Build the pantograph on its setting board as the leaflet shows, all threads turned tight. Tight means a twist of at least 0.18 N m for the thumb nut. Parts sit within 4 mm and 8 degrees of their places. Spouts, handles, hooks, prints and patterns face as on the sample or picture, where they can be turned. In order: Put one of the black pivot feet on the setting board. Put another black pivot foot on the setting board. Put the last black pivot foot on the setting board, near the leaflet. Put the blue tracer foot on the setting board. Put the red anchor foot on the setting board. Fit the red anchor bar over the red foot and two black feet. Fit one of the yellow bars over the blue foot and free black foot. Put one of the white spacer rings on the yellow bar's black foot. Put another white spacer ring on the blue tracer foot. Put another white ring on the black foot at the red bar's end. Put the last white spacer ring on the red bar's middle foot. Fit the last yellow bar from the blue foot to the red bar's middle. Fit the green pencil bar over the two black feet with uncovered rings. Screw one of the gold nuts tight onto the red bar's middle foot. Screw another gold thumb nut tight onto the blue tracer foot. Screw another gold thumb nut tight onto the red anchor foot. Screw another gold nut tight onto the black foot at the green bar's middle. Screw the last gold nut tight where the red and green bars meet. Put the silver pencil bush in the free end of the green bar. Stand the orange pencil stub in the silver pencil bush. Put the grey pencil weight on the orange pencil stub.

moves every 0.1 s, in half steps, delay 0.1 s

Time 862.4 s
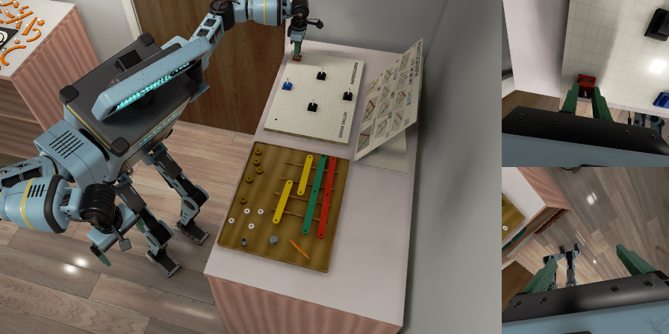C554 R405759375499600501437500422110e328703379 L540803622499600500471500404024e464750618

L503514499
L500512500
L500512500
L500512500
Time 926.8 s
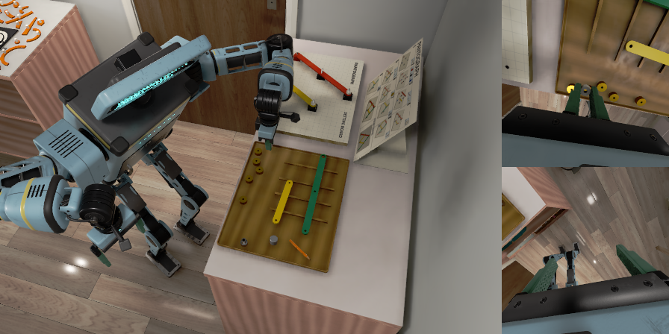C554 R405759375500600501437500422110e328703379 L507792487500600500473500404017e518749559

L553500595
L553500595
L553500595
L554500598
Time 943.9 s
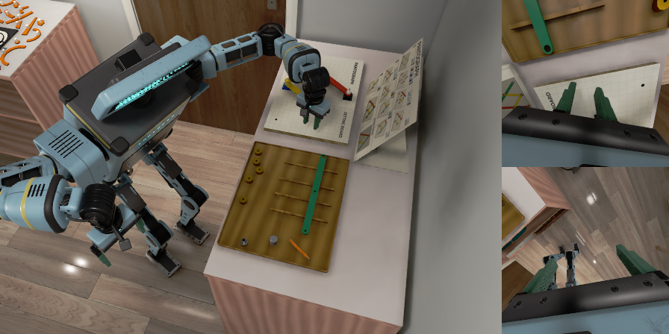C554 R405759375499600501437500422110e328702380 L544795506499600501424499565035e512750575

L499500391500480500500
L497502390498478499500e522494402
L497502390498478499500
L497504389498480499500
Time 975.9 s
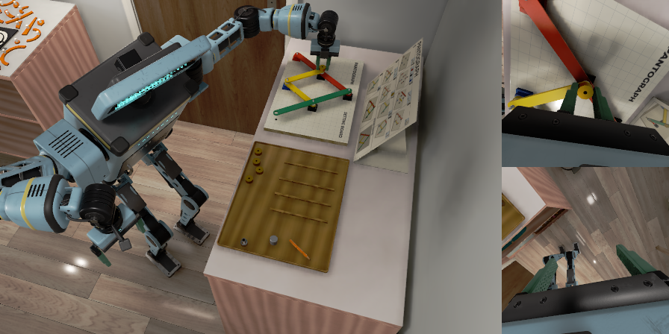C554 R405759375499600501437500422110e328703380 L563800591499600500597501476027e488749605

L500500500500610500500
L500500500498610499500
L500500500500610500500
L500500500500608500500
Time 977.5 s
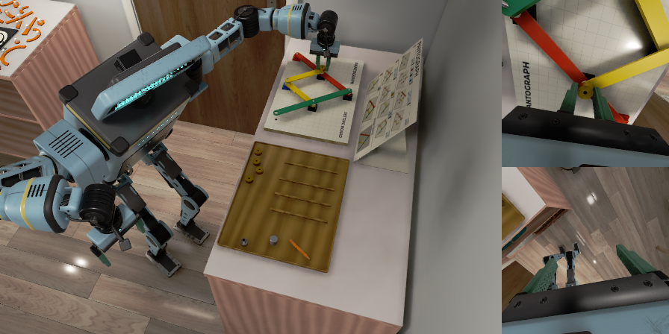C554 R405759375499600501437500422110e328703380 L563800591499600500408499539027e488749605

L500500500500608500500
L500500500500608500500
L500500500500610500500
L500500500500604500500
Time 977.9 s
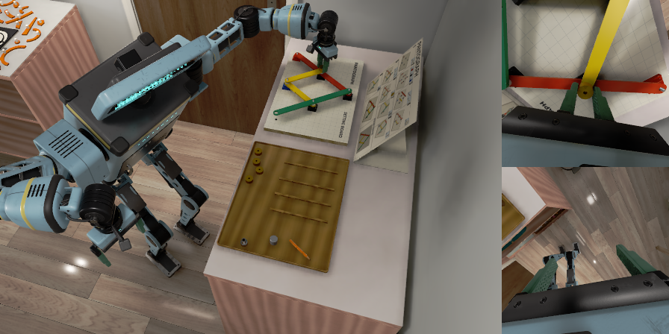C554 R405759375499600501437500422110e328703380 L563800591499600500465500594027e488749605

L500500500500564500500
hold
hold
hold
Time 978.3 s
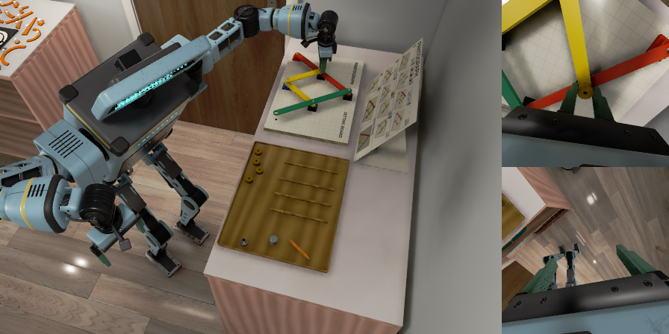C554 R405759375499600501437500422110e328703380 L563800591499600500503500600027e488749605

L500500500500496500510
L500500500500486500508
L500500500500450500500
L500500500500414500500
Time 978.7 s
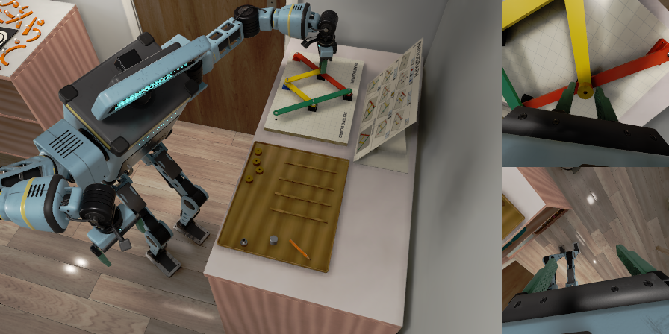C554 R405759375499600501437500422110e328703380 L563800591499600500494500600035e488749605

L500500500500396500500e499504502
L500500500500394500500
L500500500500392500500
L500500500500394500500
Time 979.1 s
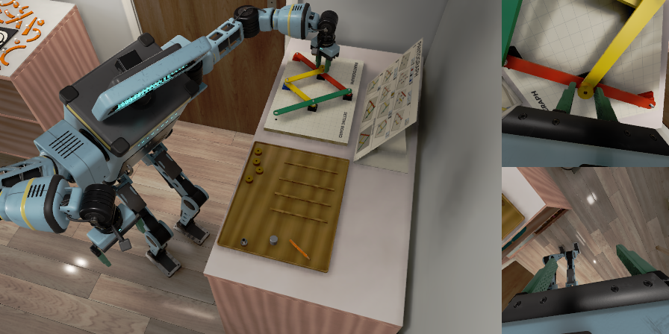C554 R405759375499600501437500422110e328703380 L563800591499600500426499567035e488749605

L500500500500394500500
L500500500500394500500
L500500500500392500500
L500500500500394500500
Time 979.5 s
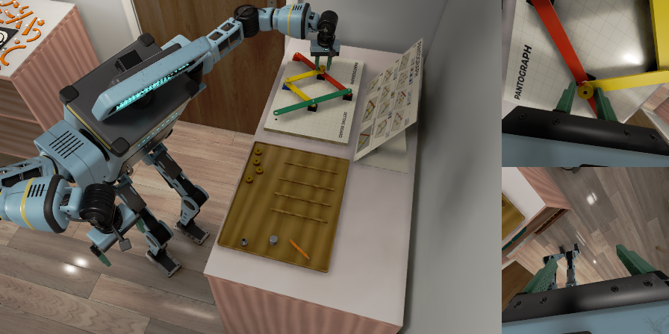C554 R405759375499600501437500422110e328703380 L563800591499600500400499494035e488749605

Re501500498 L499500502500392500500e500506500
L500500500500392500500
L501500498500392500500
L500502500500394500500
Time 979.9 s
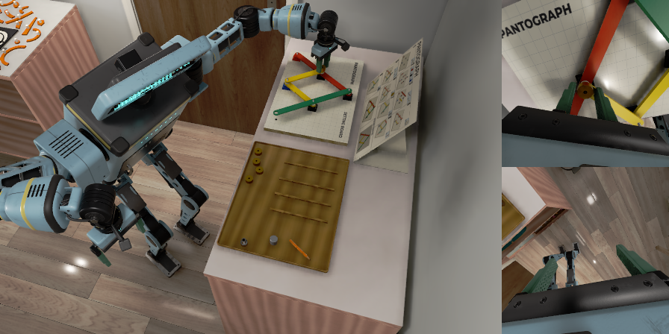C554 R405759375499600501437500422110e328703379 L563800591499600500436499423035e488749605

L500500500500394500500
L500500500500392500500
L500498500500394500500
L500500500500394500500
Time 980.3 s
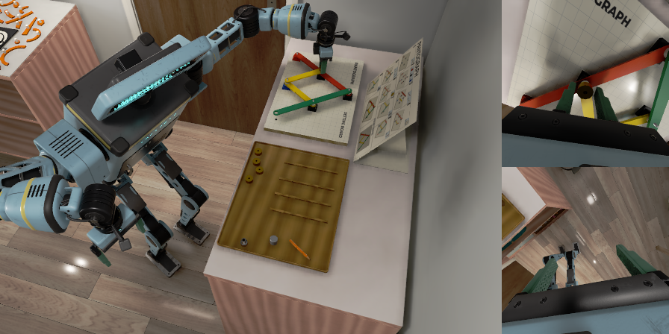C554 R405759375499600501437500422110e328703379 L563800591499600500511500401035e488749605

L500500500500394500500
Re500498500 L500500500500394500500e500506500
L500500500500392500500
L500500500500394500500
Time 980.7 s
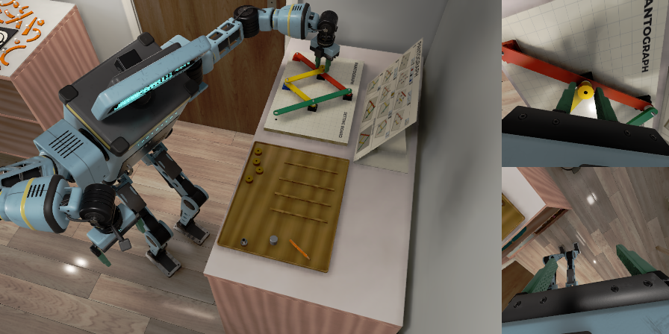C554 R405759375500600501437500422110e328703379 L563800591499600500579500438035e488749605

L500502500499394502500
L500500500500392500500
L500500500500392500500
L500498500500392500500
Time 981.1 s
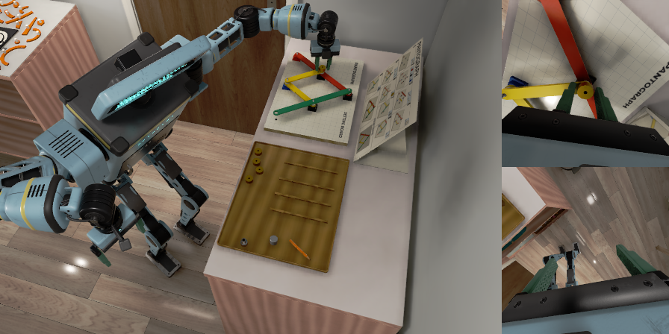C554 R405759375499600501437500422110e328703379 L563800591499600500599501514035e488749605

L500500500500394500500
L500500500500400500488
L500500500500426500500
L500500500500468500500
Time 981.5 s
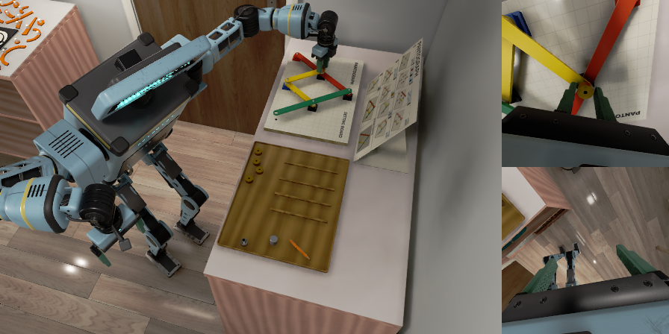C554 R405759375499600501437500422110e328703379 L563800591499600500563500578027e488749605

L500500500500530500500e502506501
L500500500500582500500
L500500500500606500496
L500500500500610500500
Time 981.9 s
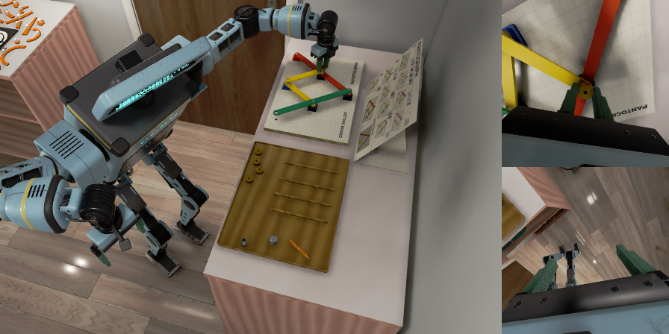C554 R405759375499600501437500422110e328703380 L563800591499600500584500555027e488749605

L500500500500610500500
L500500500500610500500
L500500500500610500500
L500500500500608500500
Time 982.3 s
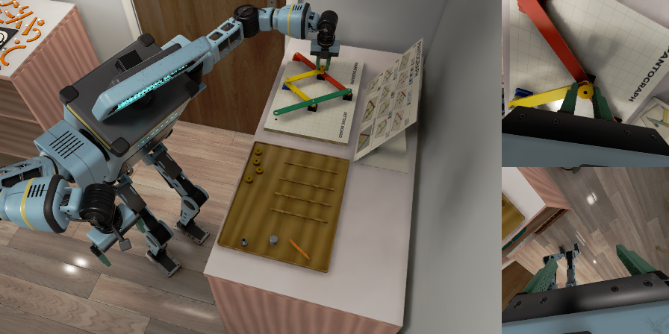C554 R405759375499600501437500422110e328703380 L563800591499600500597501476027e488749605

Re501500498 L500500500500610500500e500506500
L500500500500610500500
L500500500500610500500
L500500500500608500500
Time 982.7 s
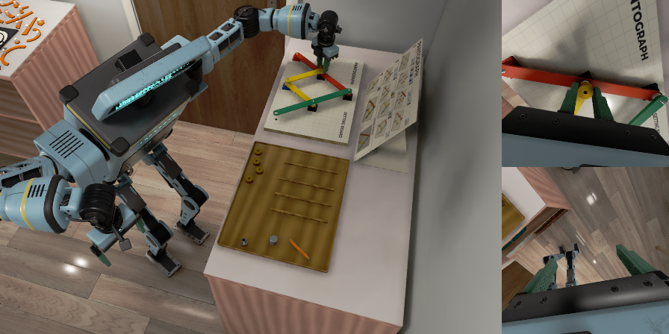C554 R405759375499600501437500422110e328703379 L563800591499600500548500412027e488750605

L500500500500610500500
L500500500500610500500
L500500500500610500500
L500500500500608500500
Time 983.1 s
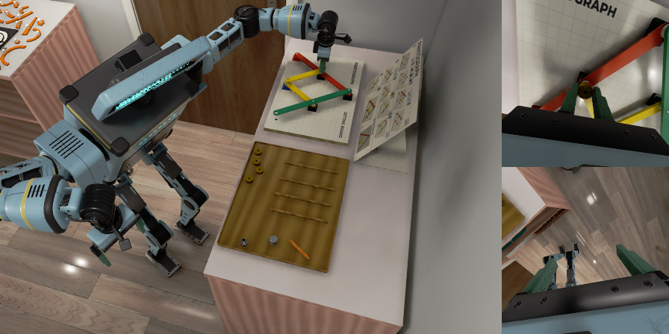C554 R405759375499600501437500422110e328703379 L563800591499600500468500405027e488749605

L500500500500610500500
Re501500498 L500500500500610500500e499506502
L500500500500608500500
L500500500500610500500
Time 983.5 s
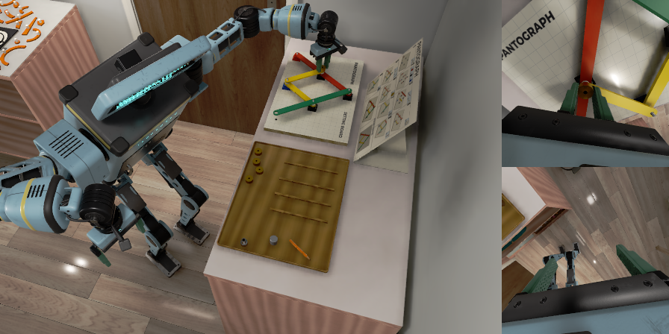C554 R405759375499600501437500422110e328703379 L563800591499600500409499458027e488749605

L500500500500612500500
L500500500500608500500
L500500500500610500500
L500500500500610500500
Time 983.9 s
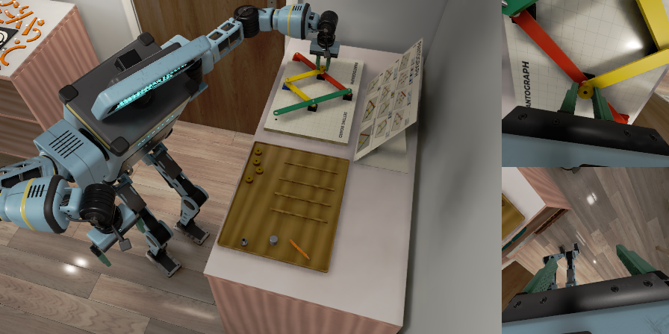C554 R405759375499600501437500422110e328703379 L563800591499600500408499538027e488749605

L500500500500610500500
L500500500500610500500
L500500500500610500500
Re500500500 L500500500500602500500e501506498
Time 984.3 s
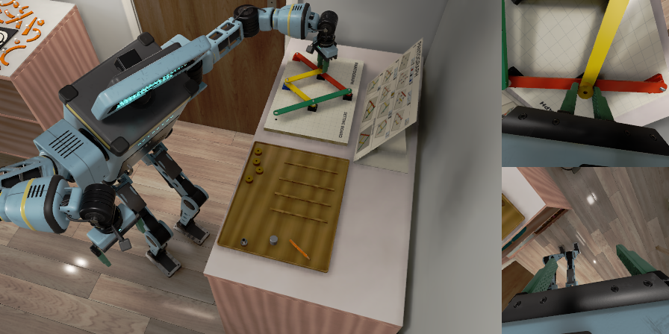C554 R405759375499600501437500422110e328703379 L563800591499600500465500594027e488749605

L500500500500564500500
L500500500500524500500
hold
hold
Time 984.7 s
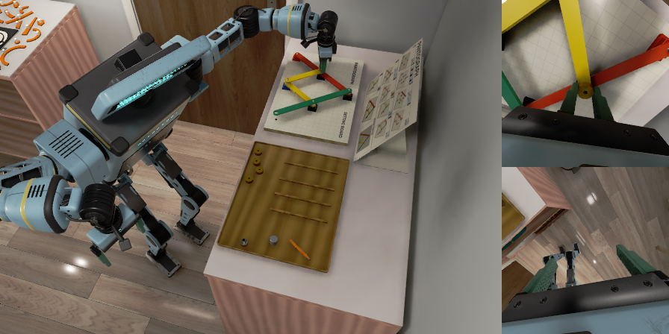C554 R405759375499600501437500422110e328703379 L563800591499600500504500600027e488750605

L500500500500496500510
L500500500500486500508
L500500500500450500500
L500500500500414500500
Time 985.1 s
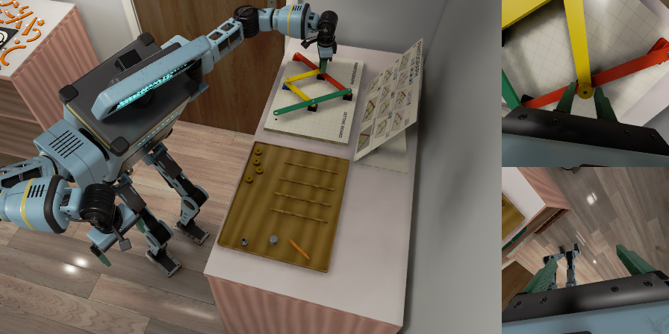C554 R405759375499600501437500422110e328703379 L563800591499600500494500600035e488749605

L500500500500398500500
L500500500500394500500
L500500500500392500500
L500500500500394500500
